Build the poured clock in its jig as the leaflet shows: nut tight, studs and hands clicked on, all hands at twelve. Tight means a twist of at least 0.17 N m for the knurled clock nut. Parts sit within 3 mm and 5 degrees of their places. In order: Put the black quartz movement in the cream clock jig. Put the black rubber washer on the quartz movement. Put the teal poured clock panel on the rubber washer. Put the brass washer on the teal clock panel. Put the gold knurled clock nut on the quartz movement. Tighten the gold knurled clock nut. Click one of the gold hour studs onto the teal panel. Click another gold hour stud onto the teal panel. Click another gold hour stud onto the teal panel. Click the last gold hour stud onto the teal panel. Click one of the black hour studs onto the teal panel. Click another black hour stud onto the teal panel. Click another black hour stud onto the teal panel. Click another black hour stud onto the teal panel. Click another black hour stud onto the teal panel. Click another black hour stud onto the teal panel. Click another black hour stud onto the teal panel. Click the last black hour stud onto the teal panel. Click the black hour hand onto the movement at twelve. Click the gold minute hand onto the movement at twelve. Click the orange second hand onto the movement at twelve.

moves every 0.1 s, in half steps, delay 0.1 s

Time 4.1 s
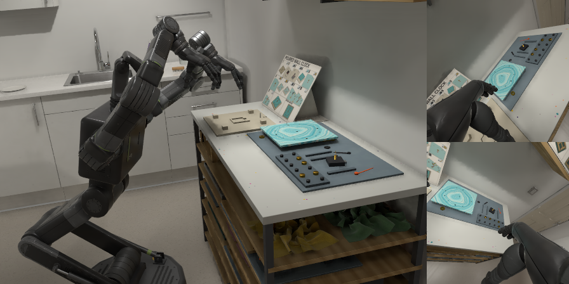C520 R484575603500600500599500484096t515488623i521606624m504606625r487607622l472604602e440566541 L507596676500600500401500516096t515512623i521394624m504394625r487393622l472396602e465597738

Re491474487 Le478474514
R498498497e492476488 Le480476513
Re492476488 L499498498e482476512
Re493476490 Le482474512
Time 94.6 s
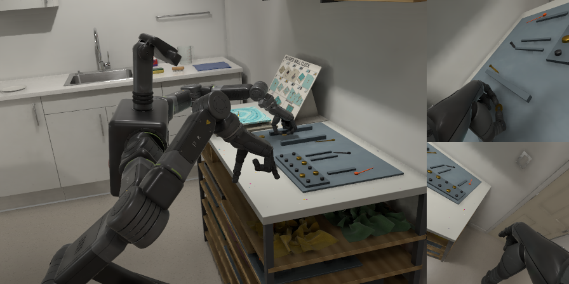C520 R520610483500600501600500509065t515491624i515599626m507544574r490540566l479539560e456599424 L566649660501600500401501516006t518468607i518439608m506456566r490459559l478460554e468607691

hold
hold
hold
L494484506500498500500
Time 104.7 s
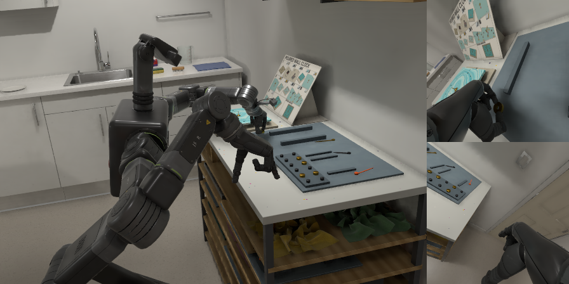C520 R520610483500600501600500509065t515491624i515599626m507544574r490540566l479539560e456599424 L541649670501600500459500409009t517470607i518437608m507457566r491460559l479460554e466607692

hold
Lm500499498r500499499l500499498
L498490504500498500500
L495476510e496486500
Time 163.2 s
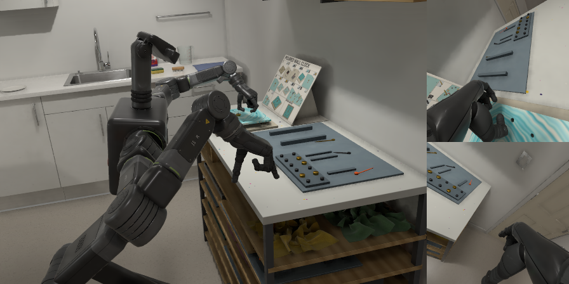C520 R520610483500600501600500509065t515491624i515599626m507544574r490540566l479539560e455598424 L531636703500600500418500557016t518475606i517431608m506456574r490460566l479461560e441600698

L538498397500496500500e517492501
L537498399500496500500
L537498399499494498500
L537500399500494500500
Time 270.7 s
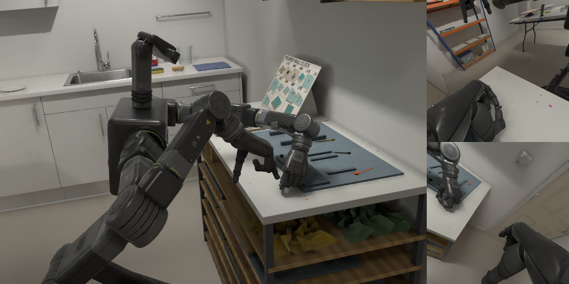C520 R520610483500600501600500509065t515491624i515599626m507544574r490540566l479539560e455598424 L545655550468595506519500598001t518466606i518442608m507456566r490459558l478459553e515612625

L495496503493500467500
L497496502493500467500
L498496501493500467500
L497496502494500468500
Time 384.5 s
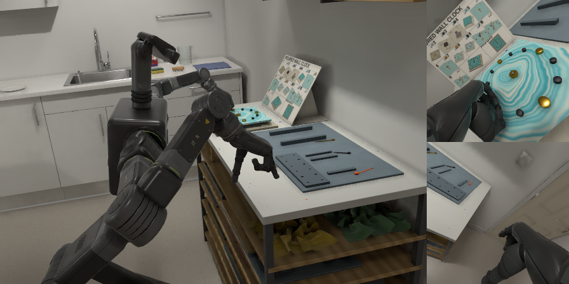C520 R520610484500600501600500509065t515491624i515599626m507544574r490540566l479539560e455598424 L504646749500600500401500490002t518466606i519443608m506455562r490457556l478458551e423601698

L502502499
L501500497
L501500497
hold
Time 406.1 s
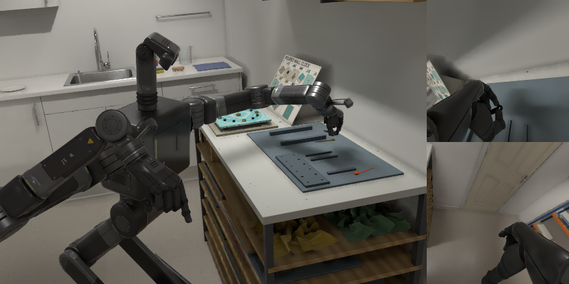C520 R467610445500600501587500452065t515491624i515599626m507544574r490540566l479539560e380598433 L606636616505600505434508425002t518466606i518443608m507455566r490458559l479460553e537603652

L475496509500536500500
L474498507500536500500
L474498507500536500500
L475498509500536500500
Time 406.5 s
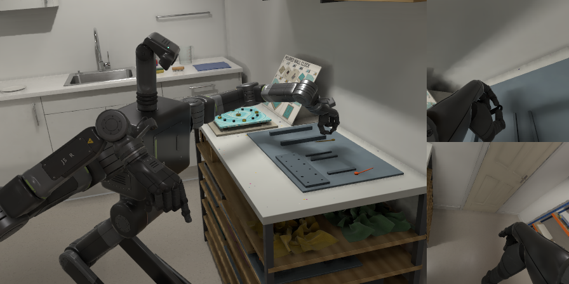C520 R467610445500600501587500451065t515491624i515599626m507544574r490540566l479539560e380598433 L601635617506600504417507445002t518466606i518443608m507455566r490458559l479460553e529602662

L477498508498534501500
L481498508498528501500
L486498504500520500500
L492498503500512500500
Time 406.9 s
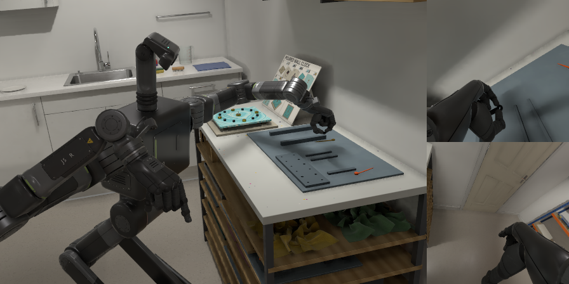C520 R467610445500600501587500451065t515491624i515599626m507544574r490540566l479539560e380598433 L596635619507600502406507465002t518466606i518443608m507455566r490458559l479460553e520601669

hold
L500500500500502500500
hold
hold
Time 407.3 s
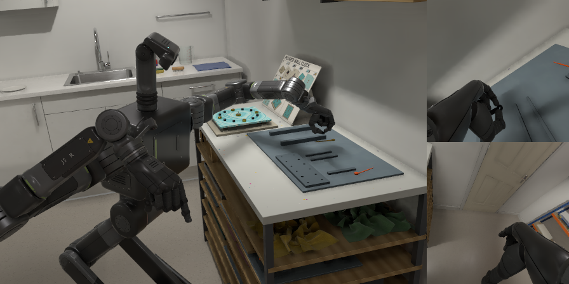C520 R467610445500600501587500451065t515491624i515599626m507544574r490540566l479539560e380598433 L596635619507600502405507469002t518466606i518443608m507455566r490458559l479460553e518601671

B498503502
B490512509
B480524518
L496500512 B472534526
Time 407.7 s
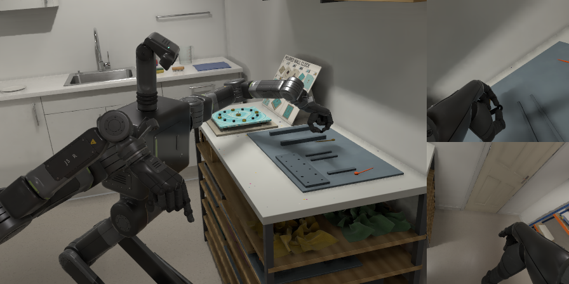C520 R469611448500600502588501453065t515491624i515599626m507544574r490540566l479539560e381598435 L594635625507600503406507468002t518466606i518443608m507455566r490458559l479460553e516601674

B467540531
B466541531
B469537528
B476528522
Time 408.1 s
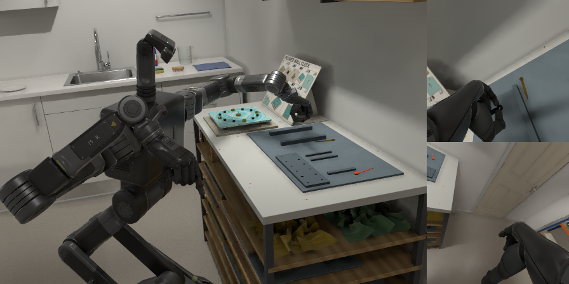C520 R474609476500600500592500461065t515491624i515599626m507544574r490540566l479539560e388598451 L583636663507600502409507459002t518466606i518443608m507455566r490458559l479460553e502601702

B487516513
B494508506
B493511509
B486524518
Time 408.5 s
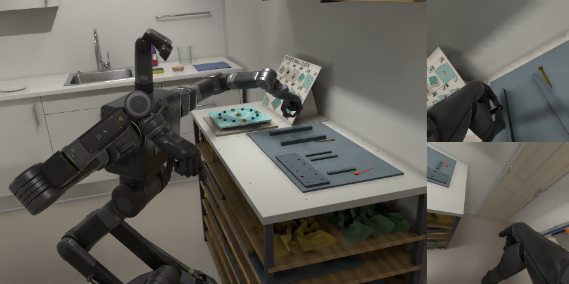C520 R475610485500600501594500465065t515491624i515599626m507544574r490540566l479539560e391599460 L577635676507600503411507456002t518466606i518443608m507455566r490458559l479460553e494601716

B478536528
B472544533
B471545534
B474540529
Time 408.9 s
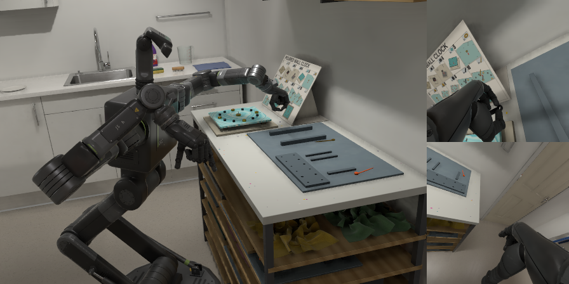C520 R481609510500600500596500473065t515491624i515599626m507544574r490540566l479539560e398598474 L566636709506600503415507448002t518466606i518443608m507455566r490458559l479460553e480601737

B480531523
B489518514
hold
hold
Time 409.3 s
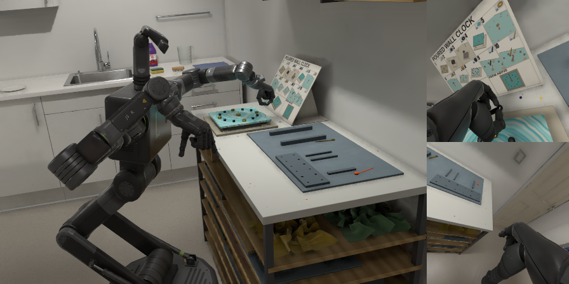C520 R482609527500600500598500479065t515491624i515599626m507544574r490540566l479539560e402599488 L555635730507600503418507443002t518466606i518443608m507455566r490458559l479460553e467601756

hold
hold
hold
hold
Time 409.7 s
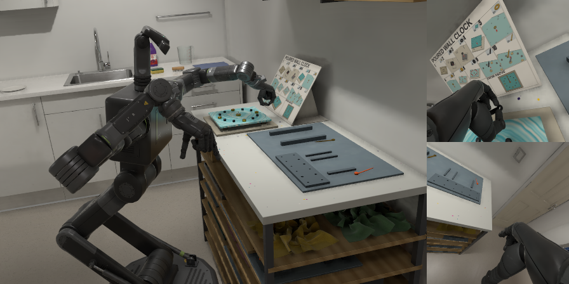C520 R483610525500600501598500479065t515491624i515599626m507544574r490540566l479539560e403598488 L556635728506600504418507443002t518466606i518443608m507455566r490458559l479460553e467601756

hold
hold
L496498498500506500500
L490498499500514500500
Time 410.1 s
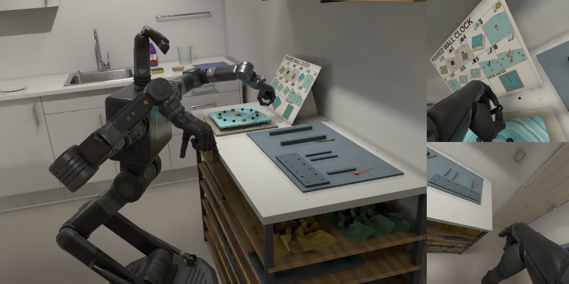C520 R483610525500600501598500479065t515491624i515599626m507544574r490540566l479539560e403598488 L556635728506600504418507444002t518466606i518443608m507455566r490458559l479460553e467601756

L483498504498524501500
L479498504497532502500
L476498504497538502500
L475498502497538502500
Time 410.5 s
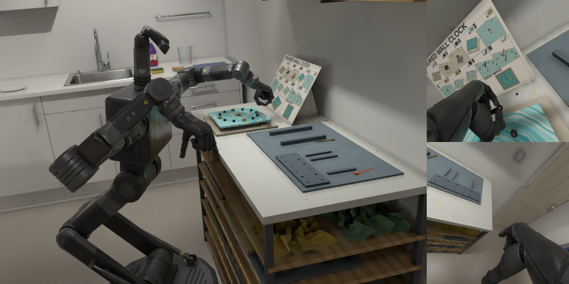C520 R483610525500600501598500479065t515491624i515599626m507544574r490540566l479539560e403598488 L552635729506600501408506460002t518466606i518443608m507455566r490458559l479460553e460600758

L474498500497540502500t499497498m500501501r500500501
L477498501497540502500t499498498
L475498502497540502500
L475498502497538502500
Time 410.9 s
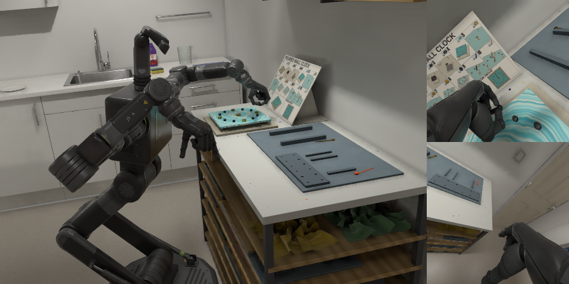C520 R483610525500600501598500479065t515491624i515599626m507544574r490540566l479539560e403598488 L547635729504600498401504488001t517466606i518443608m507456567r490459559l479460554e450598759

L475498502498538504500
L476498504498540504500
L478498502499540503500
L478500502499540503500e488506500
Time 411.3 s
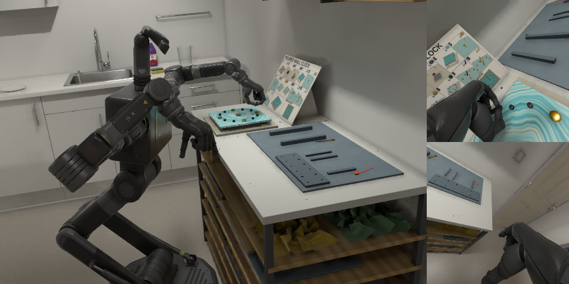C520 R483610525500600501598500478065t515491624i515599626m507544574r490540566l479539560e403598488 L541635730501600496401501517001t517466606i518442608m507456567r490458559l479460554e444597760

L477500501498538504500e491512501
L475498502498538504500e497504499
L477498501500540504500e496502500
L476500499500540504500
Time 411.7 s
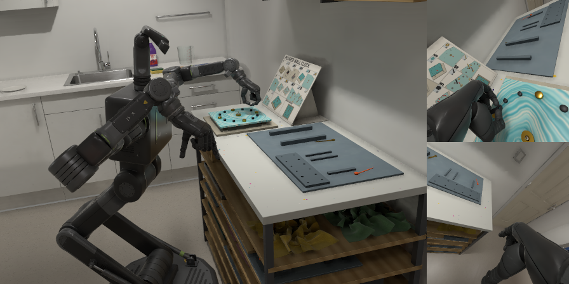C520 R482610525500600501598500478065t515491624i515599626m507544574r490540566l479539560e403598488 L535635730497600496412499547001t517466606i518442608m507456567r490458559l479460554e442598760

L476498499500540504500
L477500501500538504500
L477498501500538504500
L477498501500540504500
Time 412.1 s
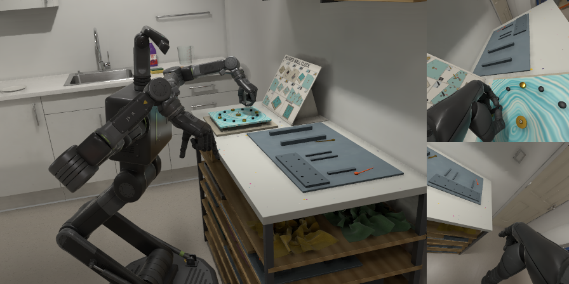C520 R483610525500600501598500478065t515491624i515599626m507544574r490540566l479539560e403598488 L530635731494600497426497568001t517466606i518442608m507456567r490458559l479460554e442599760

L477498501502540503500
L477498501502538503500
L477498498502538503500
L478500500500538504500
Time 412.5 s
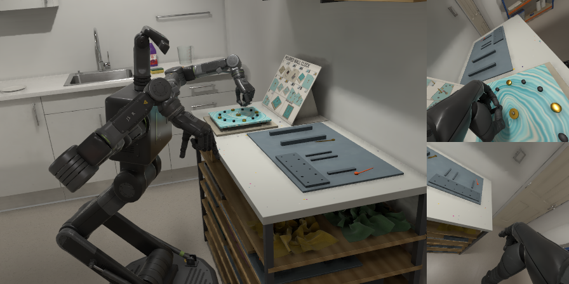C520 R483610525500600501598500478065t515491624i515599626m507544574r490540566l479539560e403598488 L525635731491600501449495586001t517466606i518442608m507456567r490458559l479460554e444599760

L481504500500530504500
L487508499501520502500
L494510499501512502500
L497510499
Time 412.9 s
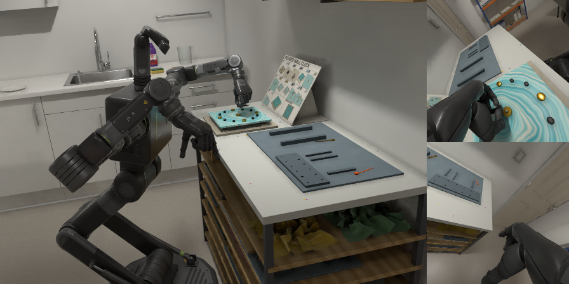C520 R483610525500600501598500479065t515491624i515599626m507544574r490540566l479539560e403598488 L521636731490599503467494594001t517466606i518442608m507456567r490458559l479460554e446599760

L500510500
L502510499
hold
hold
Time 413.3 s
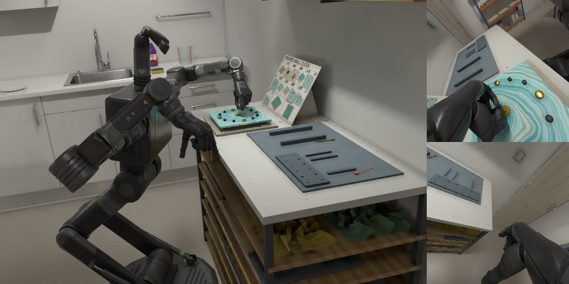C520 R483610525500600501598500479065t515491624i515599626m507544574r490540566l479539560e403598488 L521639731489599503468494594001t517466606i518442608m507456567r490458559l479460554e447599760

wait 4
L503498498
hold
hold
hold
L498506501494494499500
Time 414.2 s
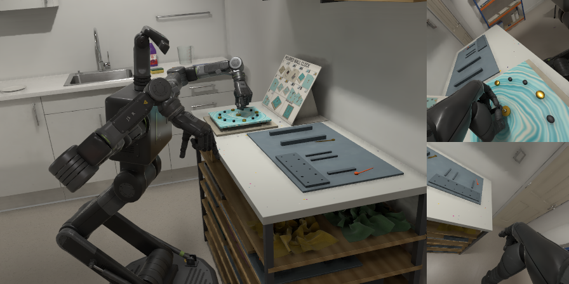C520 R483610525500600501598500478065t515491624i515599626m507544574r490540566l479539560e403598488 L521638731489599503468494594001t517466606i518442608m507456567r490458559l479460554e447599760

L497512502489490498500
L497512502491494497500
L500510500
L501510497
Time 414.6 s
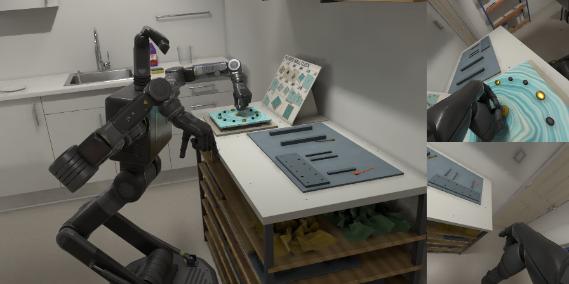C520 R483610525500600501598500479065t515491624i515599626m507544574r490540566l479539560e403598488 L521640732491600497464499593001t517466606i518442608m507456567r490458559l479460554e444599760

L501510497t500499500i501504498
L502508499
L502506499
L502504499
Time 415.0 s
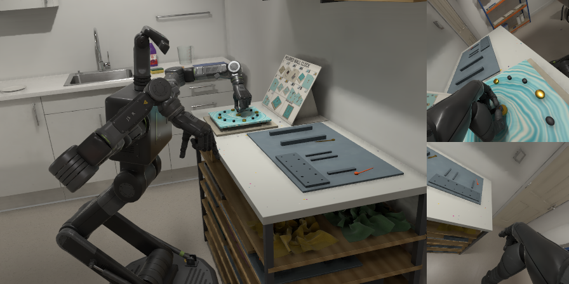C520 R483610525500600501598500478065t515491624i515599626m507544574r490540566l479539560e403598488 L521643731491600497464499593002t517466607i519443608m507456567r490458559l479460554e444599760

hold
L500502500
L502502499
L501502497
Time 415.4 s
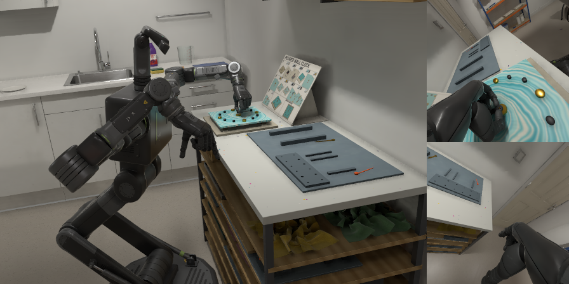C520 R483610525500600501598500478065t515491624i515599626m507544574r490540566l479539560e403598488 L521644731491600497464499593002t517467607i519443608m507456567r490458559l479460554e444599760

L501504497
hold
hold
hold
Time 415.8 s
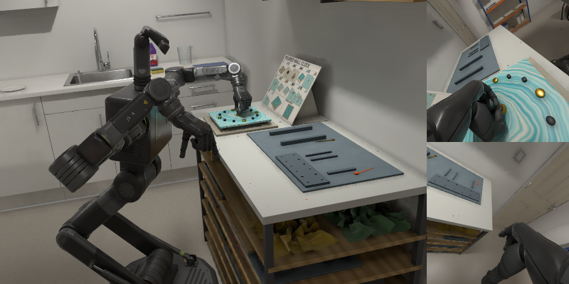C520 R483610525500600501598500478065t515491624i515599626m507544574r490540566l479539560e403598488 L521644731491600497464499593002t517467607i519443608m507456567r490458559l479460554e444599760

L502500499
L502502499
hold
L500502500
hold
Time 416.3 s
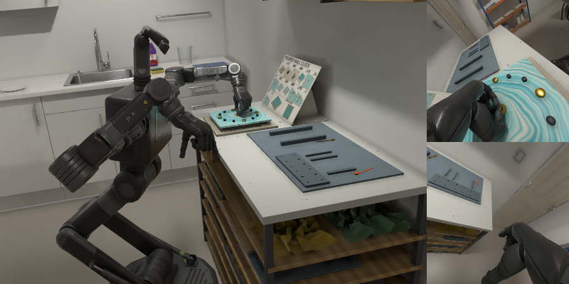C520 R483610525500600501598500479065t515491624i515599626m507544574r490540566l479539560e403598488 L521645731491600497464499593002t517467607i519443608m507456567r490458559l479460554e444599760

L500502500t500497498
L502502499
L501502497
L501502497
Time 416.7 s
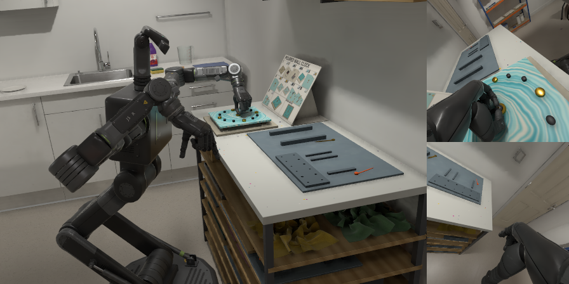C520 R483610525500600501598500479065t515491624i515599626m507544574r490540566l479539560e403598488 L521645731491600497464499593001t517466606i519443608m507456567r490458559l479460554e444599760

L501504497t500497498m500499499r500500499
Lt500496498i500505497m500499498r500499498l500499499
Li501505497
Lt500495498i501506497m500500498r500499498l500499498
Lm500500498r500499498
Lt501495498i501507497
L502500499
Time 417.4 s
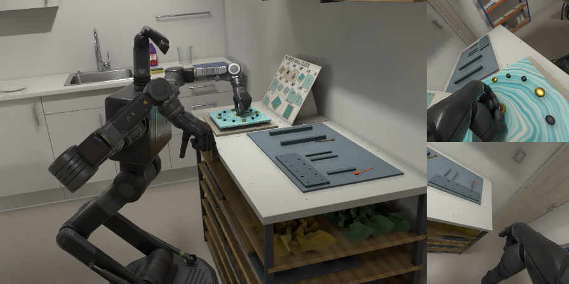C520 R482610525500600501598500479065t515491624i515599626m507544574r490540566l479539560e403598488 L521645731491600497464499593002t517466606i518443608m507455564r490457557l478458552e444598760

L502498499
hold
L502496499
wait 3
L501500497
hold
L501502497
hold
L502504499
hold
L501506497
